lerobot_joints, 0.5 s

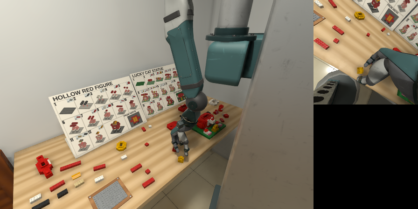R joints -88 79 120 -33 24, 42 292 58, -26 -34 -91, 35 84 -41, 23, tips 15 21 125, 15 73 125, 6 43 74. Torso joints 978. Base. Camera -405 129 533, 75 47 -47, 52 -85 -3
{"j1.pos": -88.2, "j2.pos": 79.1, "j3.pos": 120.0, "j4.pos": -32.9, "j5.pos": 24.1, "grip.pos": 23, "thumb_x.pos": 14.9, "thumb_y.pos": 20.8, "thumb_z.pos": 124.6, "index_x.pos": 15.2, "index_y.pos": 73.5, "index_z.pos": 125.4, "middle_x.pos": 6.4, "middle_y.pos": 43.2, "middle_z.pos": 73.9, "t1.pos": 978.3, "forward.pos": 0.0, "left.pos": 0.0, "turn_left.pos": 0.0}

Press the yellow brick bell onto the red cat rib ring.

{"j1.pos": -86.2, "j2.pos": 77.2, "j3.pos": 113.7, "j4.pos": -6.4, "j5.pos": 62.8, "grip.pos": 24, "thumb_x.pos": 15.0, "thumb_y.pos": 20.6, "thumb_z.pos": 124.6, "index_x.pos": 15.0, "index_y.pos": 73.7, "index_z.pos": 125.2, "middle_x.pos": 6.4, "middle_y.pos": 43.2, "middle_z.pos": 74.1, "t1.pos": 978.3, "forward.pos": 0.0, "left.pos": 0.0, "turn_left.pos": 0.0}
